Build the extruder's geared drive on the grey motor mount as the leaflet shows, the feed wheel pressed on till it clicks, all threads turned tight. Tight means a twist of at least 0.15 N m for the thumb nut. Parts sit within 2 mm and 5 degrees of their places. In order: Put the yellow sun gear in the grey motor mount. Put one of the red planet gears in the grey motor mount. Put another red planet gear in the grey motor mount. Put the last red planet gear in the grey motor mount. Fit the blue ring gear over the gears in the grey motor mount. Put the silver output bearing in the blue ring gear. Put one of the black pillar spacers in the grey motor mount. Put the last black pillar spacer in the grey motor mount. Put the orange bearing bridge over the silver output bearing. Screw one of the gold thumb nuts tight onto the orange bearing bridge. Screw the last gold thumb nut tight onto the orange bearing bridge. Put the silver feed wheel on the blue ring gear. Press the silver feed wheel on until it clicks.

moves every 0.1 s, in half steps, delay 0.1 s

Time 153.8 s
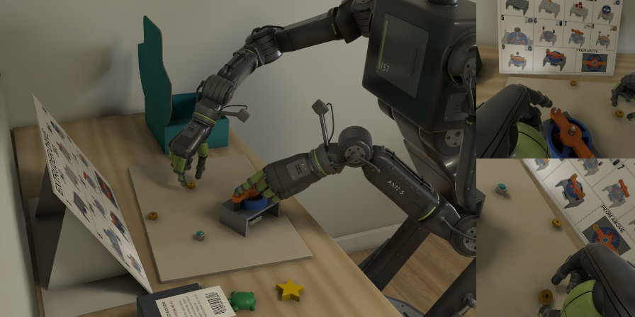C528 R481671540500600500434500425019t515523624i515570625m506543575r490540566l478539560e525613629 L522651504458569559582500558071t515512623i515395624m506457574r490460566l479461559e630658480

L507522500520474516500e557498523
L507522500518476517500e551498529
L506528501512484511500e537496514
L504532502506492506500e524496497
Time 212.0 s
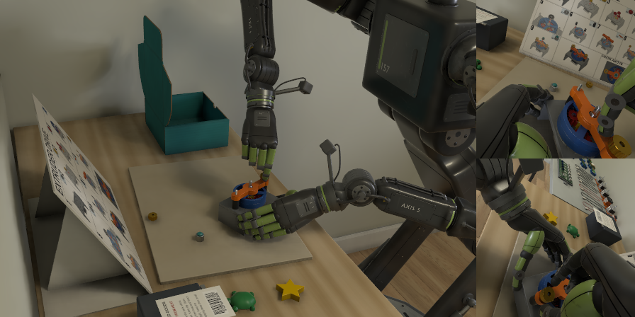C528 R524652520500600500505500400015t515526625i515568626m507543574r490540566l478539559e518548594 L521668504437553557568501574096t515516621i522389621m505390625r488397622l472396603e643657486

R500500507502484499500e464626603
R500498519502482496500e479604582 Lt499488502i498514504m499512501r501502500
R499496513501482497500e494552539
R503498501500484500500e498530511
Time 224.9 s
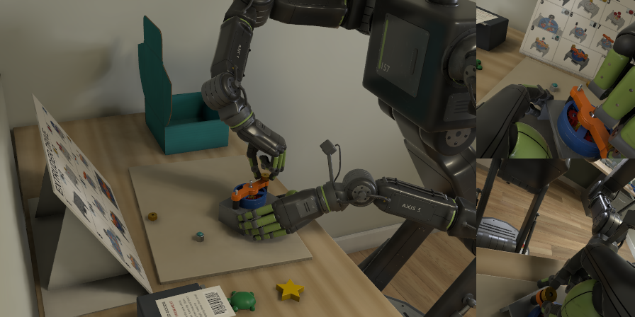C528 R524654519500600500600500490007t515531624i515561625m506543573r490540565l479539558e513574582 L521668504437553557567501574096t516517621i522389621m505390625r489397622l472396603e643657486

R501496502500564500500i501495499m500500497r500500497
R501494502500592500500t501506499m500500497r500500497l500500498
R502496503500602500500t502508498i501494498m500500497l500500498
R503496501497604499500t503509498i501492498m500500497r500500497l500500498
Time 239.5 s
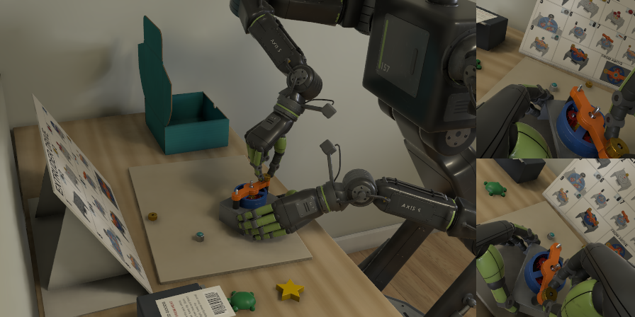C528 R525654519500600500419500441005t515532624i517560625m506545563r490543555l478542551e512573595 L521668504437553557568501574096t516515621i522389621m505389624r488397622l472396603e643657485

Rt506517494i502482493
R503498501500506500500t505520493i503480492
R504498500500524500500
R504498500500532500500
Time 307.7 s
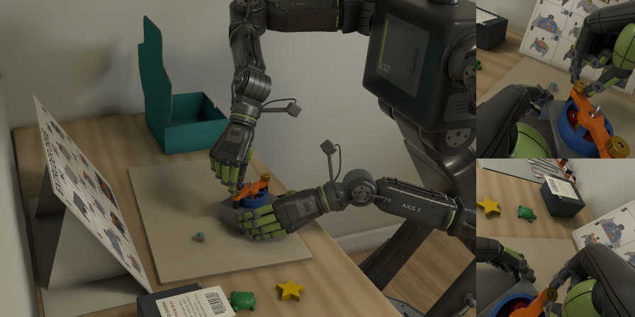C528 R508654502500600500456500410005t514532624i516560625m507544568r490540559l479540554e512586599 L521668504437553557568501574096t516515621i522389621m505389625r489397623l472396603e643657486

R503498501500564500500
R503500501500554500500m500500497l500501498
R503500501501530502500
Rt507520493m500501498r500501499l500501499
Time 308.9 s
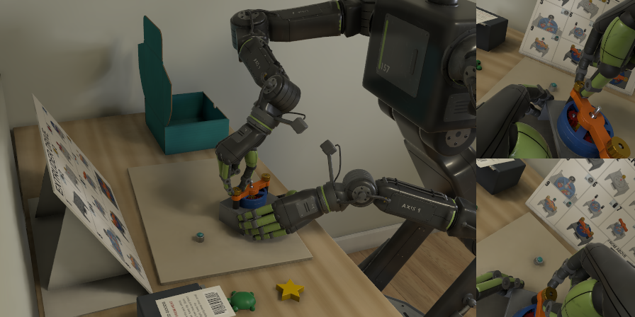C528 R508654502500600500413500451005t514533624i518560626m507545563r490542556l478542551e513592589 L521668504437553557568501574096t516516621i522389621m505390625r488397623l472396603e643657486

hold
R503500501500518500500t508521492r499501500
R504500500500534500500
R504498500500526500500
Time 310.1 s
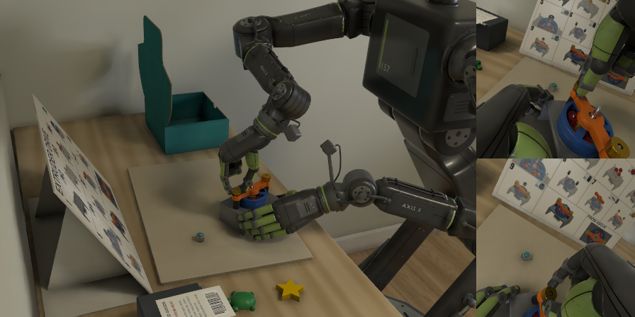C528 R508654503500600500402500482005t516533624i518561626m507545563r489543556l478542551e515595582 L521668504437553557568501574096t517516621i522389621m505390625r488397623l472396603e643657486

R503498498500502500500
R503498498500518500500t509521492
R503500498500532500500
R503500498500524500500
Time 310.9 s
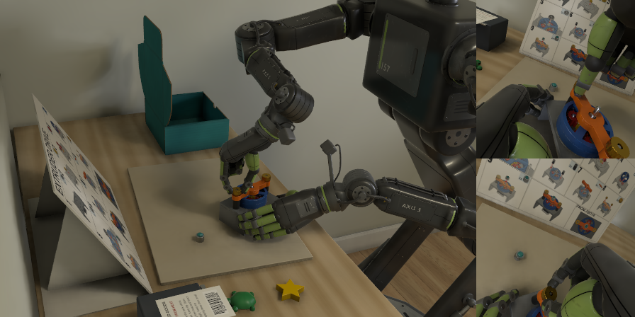C528 R508654502500600500400500498005t515533624i518560626m507545563r489543556l478542551e516596577 L521668504437553557568501574096t517516621i522389621m505390625r488397623l472396603e643657486

R503500498500534500500t510521492 Lt498488503m500513502
R503498498500526500500e508502476
hold
hold
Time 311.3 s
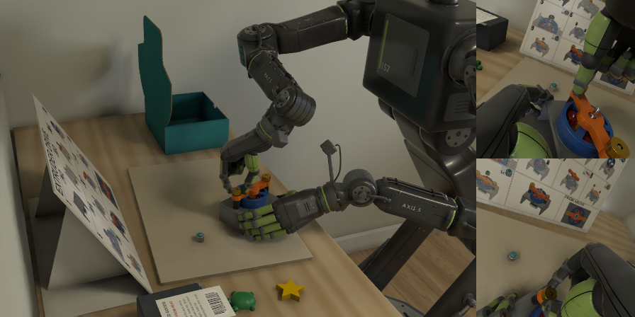C528 R509654502500600500401500514005t516533624i518560626m507545563r489543556l478542551e518597574 L521668504437553557568501574096t516517621i522389621m505390625r488397623l472396603e643657486

R502500499500520500500
R503498498500534500500
R503498498500526500500
hold
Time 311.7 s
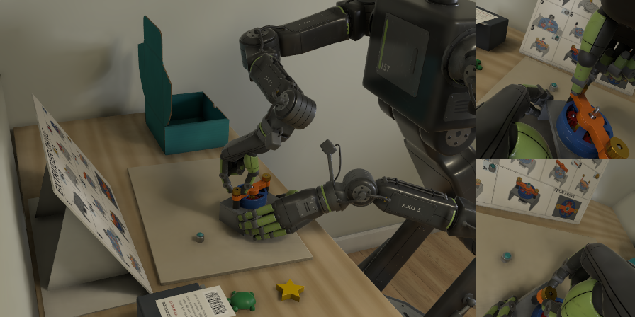C528 R509654502500600500405500530005t515533624i519561626m507545563r489543556l478542551e519599570 L521668504437553557568501574096t517517621i522389621m505390625r488397623l472396603e643657486

hold
R502498499499520498500
R503498498499534498500
R502498496500526500500
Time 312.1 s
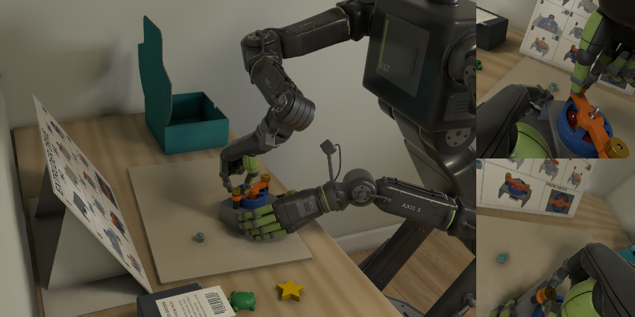C528 R509654503500600500408500539005t516533624i518560626m507545563r489543556l478542551e520599568 L521668504437553557568501574096t517516621i522389621m505389625r488396623l472396603e643657486

Lt496488502r501499499
hold
hold
Rt505510497i500490497 Lt495489502i499515505m501515502r501501500
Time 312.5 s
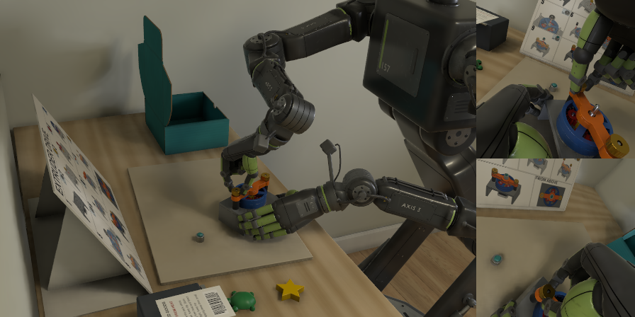C528 R509654503500600501411500546004t517534624i518560626m507545563r489543556l478542551e522600566 L521668504437553557567501574096t518515621i522388620m505389625r489396622l472396603e643657486

Rt500499500i500499500
R501498497t500498500i500502500
R501498497498500501500t501496500i501503500
Rt501493500i500506499m500499503r500499502l500499501
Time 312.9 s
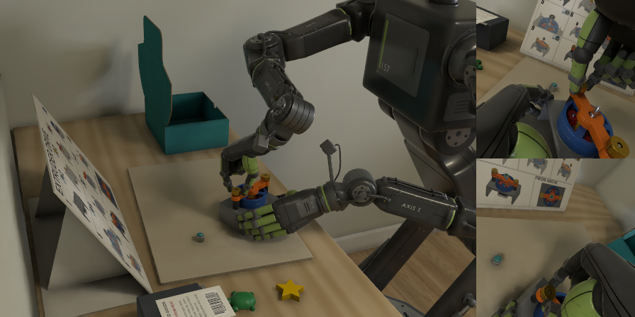C528 R509654502500600500411500546009t516531624i518564626m507545563r489543556l478542551e522600566 L521668504437553557567501574096t516515621i523388621m506389625r489396622l472396603e643657486

Rt500493500i499505499m500499507r500499504l501498505
Rt499496500i497504499m500498507l500499503
Ri498501500m500500506r500499506l501498503
Rm500500505l501498503
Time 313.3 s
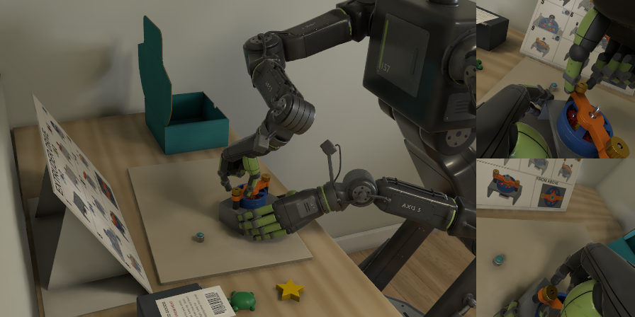C528 R509654502500600500411500546016t516525624i516569625m507543570r490542560l478540555e522600566 L521668504437553557567501574096t516515621i523388621m506389625r489396622l472396603e643657486

Rm500500502r500499505
Rm499500502r500500502
Rr500500502l500500501
Rl500500501 Lt499489502i497515504r500501500
R501498502500484500500
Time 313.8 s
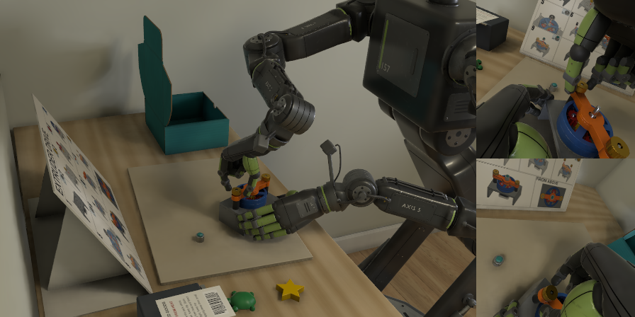C528 R509654502500600500411500546016t516525624i516569625m506543574r490540566l478538558e522600566 L521668504437553557567501574096t516515621i523388621m506389625r489396622l472396603e643657486

R499498503500456500500l501501501e481484533
R499498503500434500500
R499498503500428500500
R499498503499428498500e476478563
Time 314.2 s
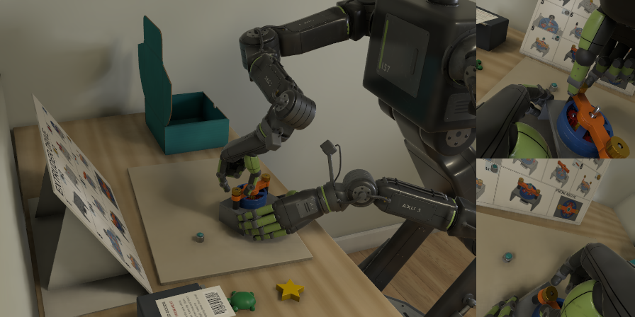C528 R508654502500600500402500519016t516525624i516569625m506543574r490541566l479539559e518598572 L521668504437553557567501574096t516515621i523388621m506389625r489397622l472396603e643657486

R500498500497428499500
R501496502498444501500
R501496502500472500500
hold
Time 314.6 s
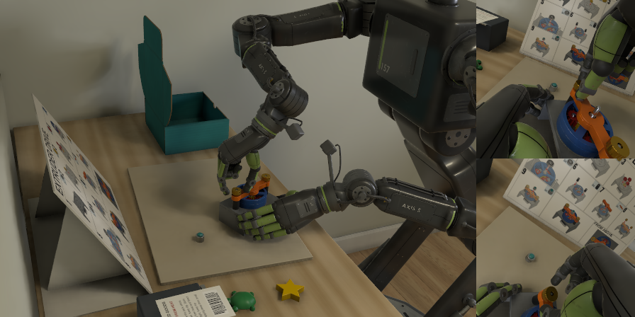C528 R508654502500600500405500469016t516525624i516569625m506543574r490541566l479539559e514594584 L521668504437553557567501574096t516515621i523389621m506389625r489397622l472396603e643657486

hold
Lt500489502m500514501
Rt499503500i499496500
hold
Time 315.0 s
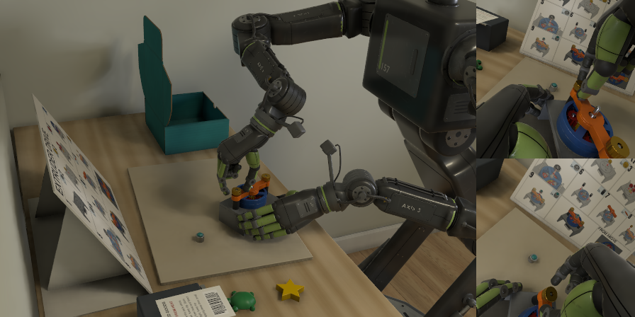C528 R508654502500600500406500466016t516525624i516569625m506543574r490541566l479539559e514594585 L521668504437553557567501574096t516515621i523389621m506389625r489397622l472396603e643657486

Rt500503501i500495500
Rt500503501i500495500
Rt500503500i500495500
Rt500505500i500495500
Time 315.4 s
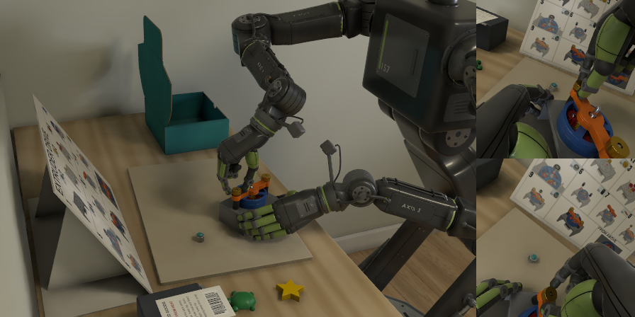C528 R508654502500600500406500466009t515529625i515563626m506543574r490541566l479539559e514594585 L521668504437553557568501574096t516515621i523389621m506389624r489397622l472396603e643657486

Rt500505500i500499500
Rt500506498i501493498
Rt502516494i503483493m500500498r500500497l500500498
Rt503526489i505473488m501500497
R503500501500514500500t504529488i506471486r500500497l501500497
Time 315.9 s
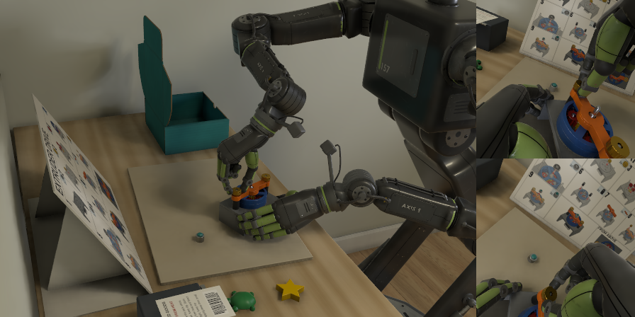C528 R508654502500600500406500466005t515532624i516560625m506543573r490541565l479539558e514594585 L521668504437553557568501574096t516515621i522389621m506389624r489397622l472396603e643657486

R504498500500540500500t504531486i506470485m500500497r500500497e508504464
R506498498500544500500i506470485m500500497l501501498
R505498497500524500500t509528487m500500497r500500497l500500498
R506498498500508500500m500500497l500500498
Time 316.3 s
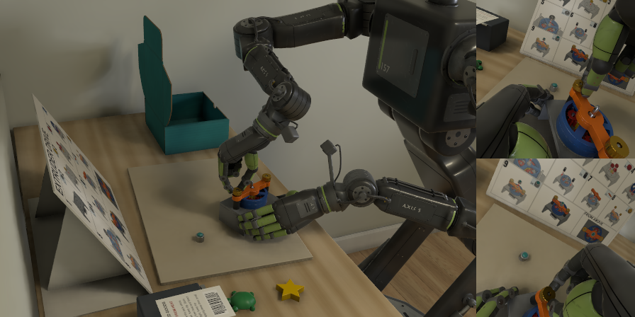C528 R508654502500600500401500490000t509536622i516557624m507544569r490540561l479540555e515595579 L521668504437553557567501574096t516515621i522389621m506389624r489397622l472396603e643657486

Rt512528488m500500497r500501497l500500498
hold
R506500498500510500500t506517492i504480489m500500497r500501497l500501498 Lt500489502r499499500
R506500498500528500500
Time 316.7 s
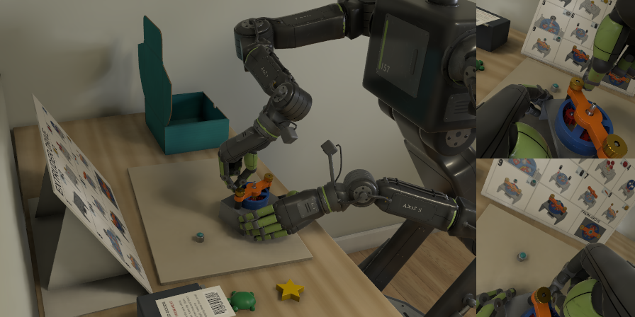C528 R508654502499600500400500492000t511548618i518549621m507544566r490541559l479540553e515595579 L521668503437553556567501574096t516515621i521389621m505390624r489397622l472396603e644657486

R508500497499530498500t505492506i498512504m500500509r500499508l500499507
R509500499499516498500t506492506 Lm500513502r499501500
Rt506495505
Rt505498502i500498500r500500502
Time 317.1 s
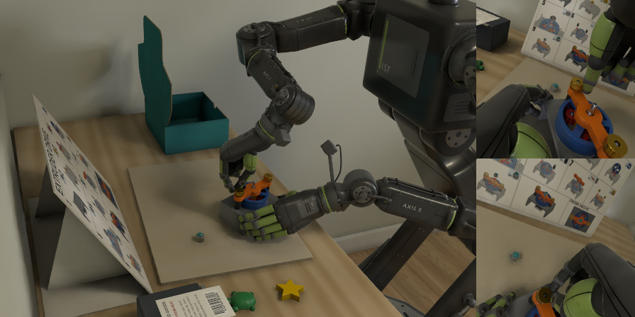C528 R508654503500600500400500508000t511546622i516558625m507543573r490540565l478539559e517597575 L521668504436553556567501574096t516515621i521388620m505389624r488397622l472396603e643657487

Rt506510496i503483494m500500498r500500498l501501498
Rt505507497i502485495r500500498l501500498 Lt499489502r500499500
R503500501t504495500i500498498m500500499r500500499l500500499
Rt504482502i498510500m500500501r500500501l500500502
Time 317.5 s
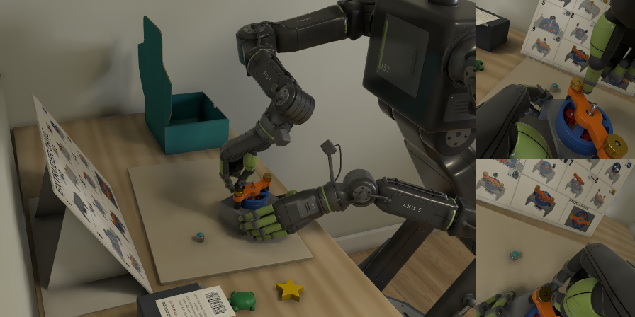C528 R508654503500600500400500508000t511547622i516555624m507544572r490540564l479539558e517597576 L521668504437553556567501574096t516515621i521388620m505389624r487397622l472396603e643657487

Rt504478503i499513501m500500502r500500502l500500502
Rt504477503
Rt504477504
Rt504476504
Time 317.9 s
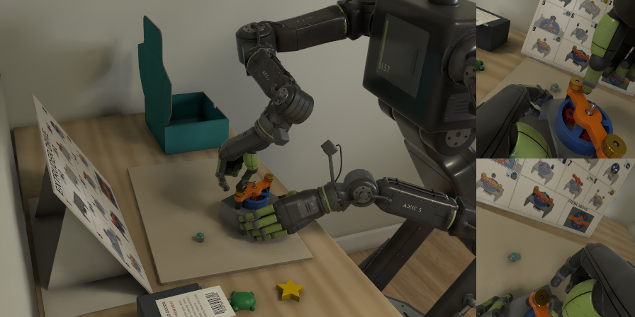C528 R508654503499600500400499508002t513538621i515567625m507544574r490540566l479539560e517597576 L522668503437553556567501574096t516515621i521388620m505389624r487396622l472396603e644657486

Rt505475504
R511504498t505474504
R509504499t505473504
R507504503t504472503
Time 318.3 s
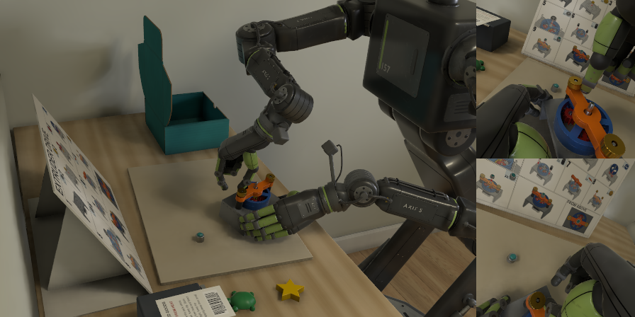C528 R507653503499600500400499508008t515534622i515568625m507544574r490540566l479539560e517596576 L522668503437553556567501574096t515515621i520388620m505389624r487396622l472396603e644657486

R505504504t504471503 Lt499489502i501515504r500501500
R505504504t503472502
R505504504t503474502
R506504506
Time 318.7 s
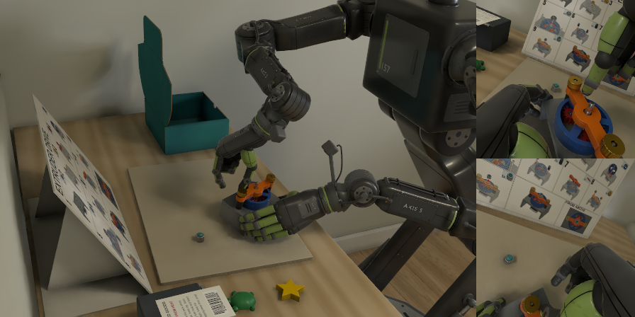C528 R506653504499600500400499508016t516525623i515568625m507544574r490540566l479539560e516596577 L522668503437553556567501574096t515515621i521389620m505389624r487397622l472396603e644657486

R505504504t503479502 Li500514505r500499500
R503502505t503482501
R503500505
R503498505t503486501
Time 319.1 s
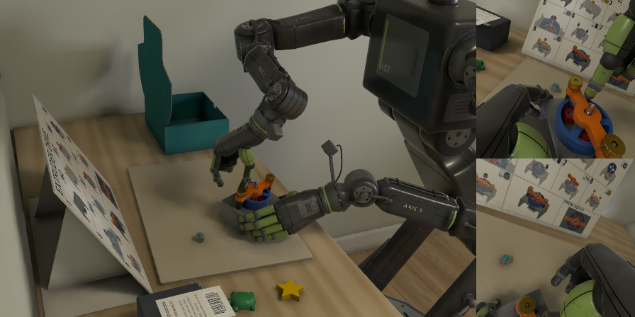C528 R505653506500600500400500508022t516519625i515568625m507544574r490540566l479539560e516596579 L522668503437553556567501574096t515515621i521388620m505389624r487396622l472396603e644657486

R502494503t502488501
R497488507t499504500
R495482508t497515499 Li498515504m500514502r501501500
R495480508t498516499
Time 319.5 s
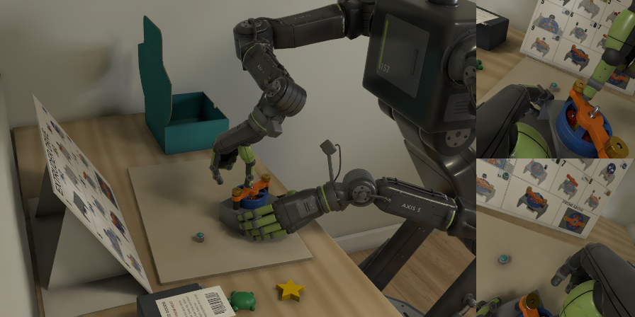C528 R504651507500600500400500508030t517511626i515568625m507544574r490540566l479539560e515595580 L521668504437553557567501574096t515515621i523388621m505389624r487396622l472396603e643657486

R497482507t499510499e496484505
hold
hold
hold
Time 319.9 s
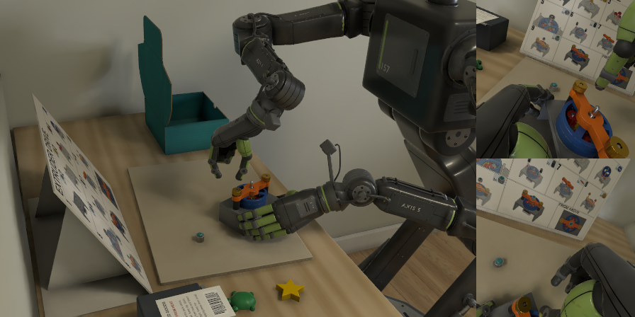C528 R504649508500600500400500508017t515524625i515568625m507544574r490540566l479539560e515593581 L521668504437553557567501574096t515515621i523389621m505389624r488397622l472396603e643657486

R494482490500488500500t500499500i500502500
R486468478500476500500
R477470467500468500500 Lt500489502i497514504
R472482459500466500500
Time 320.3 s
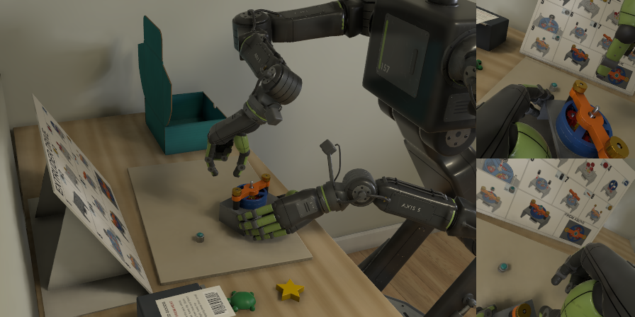C528 R501645504500600500400500496018t515523625i515570625m507544574r490540566l479539560e514591581 L521668504437553557567501574096t516515621i523389621m505389624r488397622l472396603e643657486

R469494455498466501500
R469502455498466501500
R472516459500464500500
R475530464500464500500e504510491
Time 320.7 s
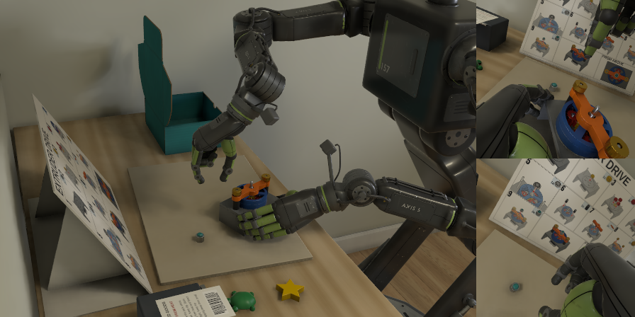C528 R494644494500600500405500470019t515523625i515570625m507544574r490540566l479539560e514589579 L521668504437553557567501574096t516515621i523389621m505389624r488397622l472396603e643657486

R481544474497466499500e502514496
R487550480497466499500e503522505
R493554488498466501500
R496556493498466501500
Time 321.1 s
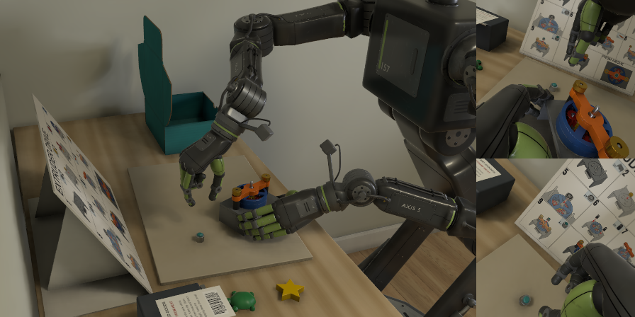C528 R490654489500600500416501446019t515523625i515570625m507544574r490540566l479539560e515592578 L521668504437553557567501574096t516515621i523389621m505389624r488397622l472396603e643657486

R496556498498466501500
R497554499498468501500
R500544500500478500500
R501534502500488500500
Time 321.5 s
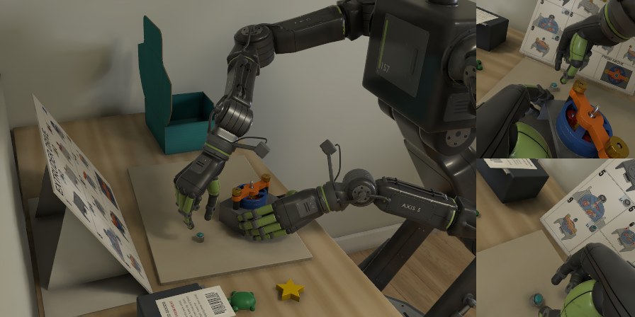C528 R489667488500600500431500427019t515523625i515570625m507544574r490540566l479539560e516599580 L521668504437553557567501574096t516515621i523389621m505389624r488397622l472396603e643657486

R503518501
hold
Lt500489503i496514504r501501501
hold
R501498502
hold
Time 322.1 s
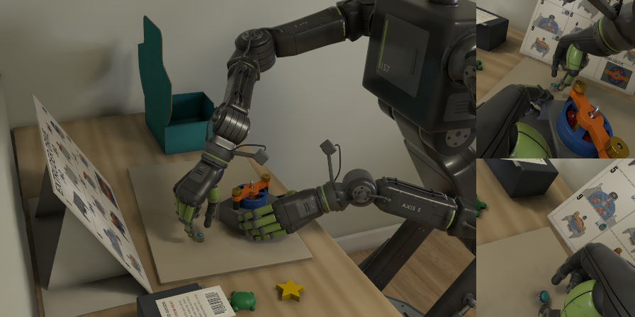C528 R490670488500600500434500425019t515523625i515570625m507544574r490540566l479539560e517602580 L521668504437553557567501574096t516516621i522389621m505390624r488397623l472396603e643657486

R501506502
R503516501
R503522501
R503518501
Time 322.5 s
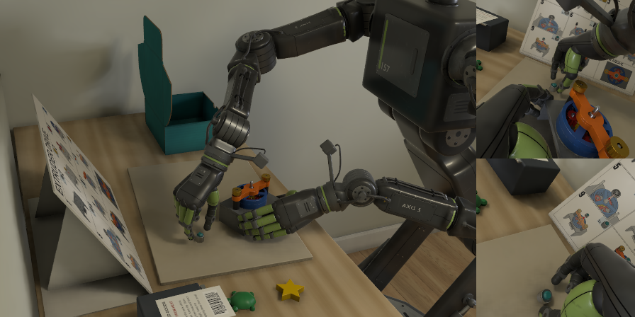C528 R490673488500600500434500425019t515523625i515570625m507544574r490540566l479539560e517603579 L521668504437553557568501574096t516516621i522389621m505389624r488397623l472396603e643657486

R503510501
hold
R501500502
hold
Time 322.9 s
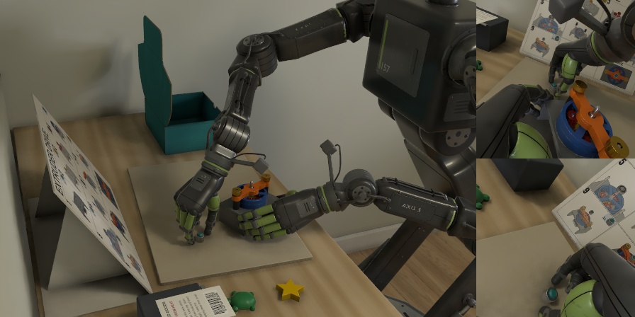C528 R490675488500600500434500425019t515523625i515570625m507544574r490540566l479539560e518605579 L521668504437553557568501574096t516516621i522389621m505389624r488397623l472396603e643657486

hold
Rt500506500i500496500
Lt499488502m500513502r502502500
Ri500495500
Rt500505500i500495500
Ri500495500
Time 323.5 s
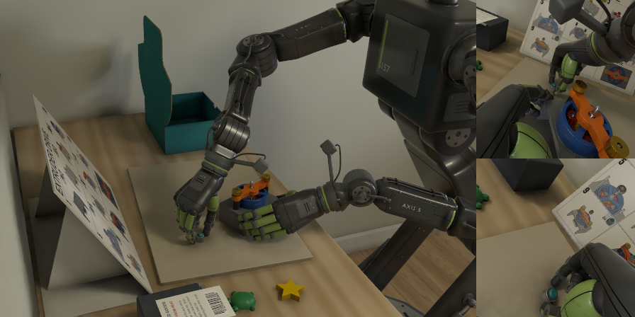C528 R490675488500600500434500425011t515529625i515566625m507544574r490540566l479539560e518605579 L521668504437553557568501574096t516515621i522388621m505389624r488397622l472396603e643657486

Rt499504500i500495500
Rt499505500i500495500
Rt500501500i500498500
Rt501505498i501495498m500500499r500500499l500500499
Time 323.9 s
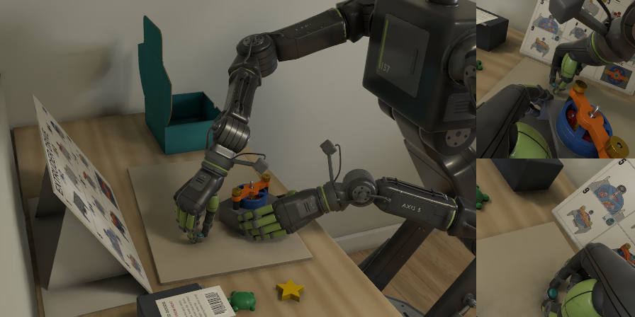C528 R490675488500600500434500425006t515532625i515562626m507544574r490540566l479539560e518605579 L521668504437553557567501574096t516515621i522388621m505389624r488397622l472396603e643657486

Rt502509497i502490497m500500497r500500497l500500497
Rt502511497i502490497l501500497
Ri501490497m500500497r500500497
R503488501m500500497r500500497l501501497
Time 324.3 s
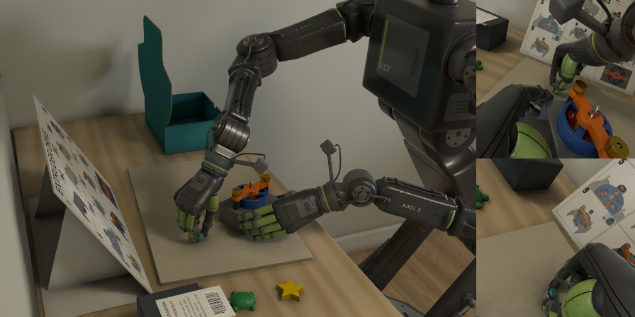C528 R490675488500600500434500425004t515533624i516561626m507544572r490540564l479539557e518605579 L521668504437553557567501574096t516515621i522388621m505389624r488397622l472396603e643657486

R503472501i501490497m500500497e492480503
R501452502m500500497r500500497e489470505
R504432502m500500497r500500497l500500498e486460509
R508418505
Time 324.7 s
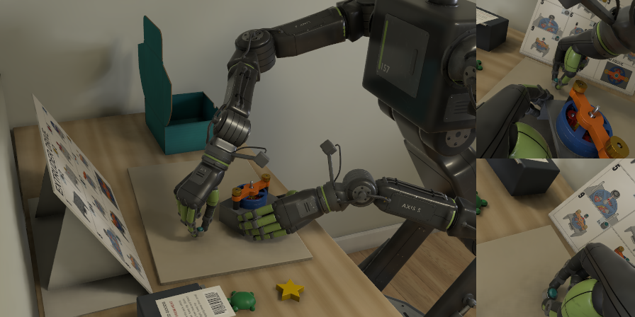C528 R490670488500600500434500425004t515533624i515561625m507544568r490540560l479540554e517601580 L521668504437553557567501574096t516515621i522388621m505389624r488397622l472396603e643657486

R514408510m500500497r500501497l500500498 Lt498489502r501503501
R524408520
R535414530m500500497l500501499
R550434542e489462547
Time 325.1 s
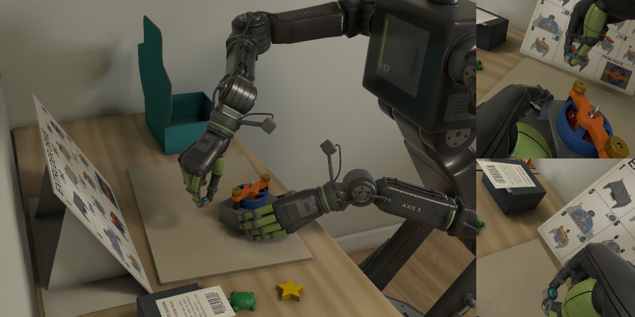C528 R493651490500600500434500425004t515533624i515561625m507544565r490541557l479540552e514591585 L521668504437553557567501574096t516515621i522388621m505389624r488397622l472396603e643657486

R564458552m500501498r499501499l500501499e492472555
R571482559e495488553
R568500559e498498546
R561514551r500502499l500501500
